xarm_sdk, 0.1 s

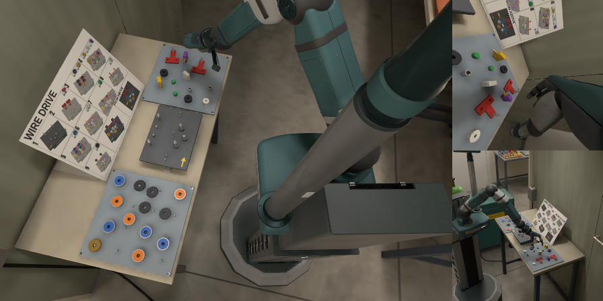R 567 377 1012, 52 -15 -84, 29 96 0, 45, tips 15 6 124, 16 88 125, 6 44 74. Base. Camera -196 330 1827, 39 -5 -92, -2 -100 5
arm.set_servo_cartesian([567.4, 377.2, 1011.6, 179.8, 32.7, 163.3])
arm.set_gripper_position(397)
arm.move_thumb(15.1, 5.9, 124.5)
arm.move_index(15.5, 87.7, 125.3)
arm.move_middle(6.1, 43.6, 73.9)
base.move(0.0, 0.0, 0.0)

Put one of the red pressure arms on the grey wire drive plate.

arm.set_servo_cartesian([567.4, 377.4, 992.6, 179.9, 32.7, 163.3])
arm.set_gripper_position(396)
arm.move_thumb(15.2, 5.5, 124.4)
arm.move_index(15.6, 87.9, 125.3)
arm.move_middle(6.2, 43.6, 74.0)
base.move(0.1, 0.0, 0.0)
